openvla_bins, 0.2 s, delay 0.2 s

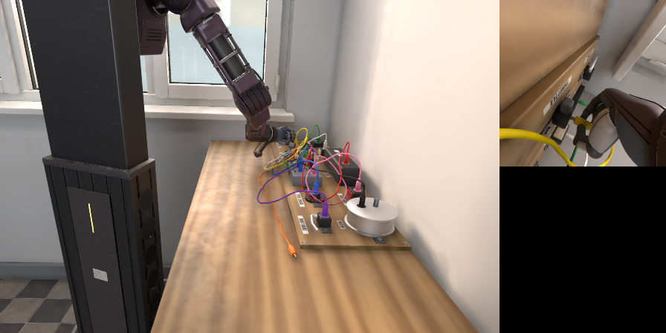R 185 -84 1256, 92 38 5, 11 -39 91, 1, tips 13 28 90, 16 47 92, 5 38 53, -8 35 48, -18 34 43. Base. Camera 420, 3 -93 -36

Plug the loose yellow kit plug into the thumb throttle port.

128 130 128 133 129 127 0 128 128 128 128 128 128 128 128 128 128 128 128 128 128 128 128 128 128
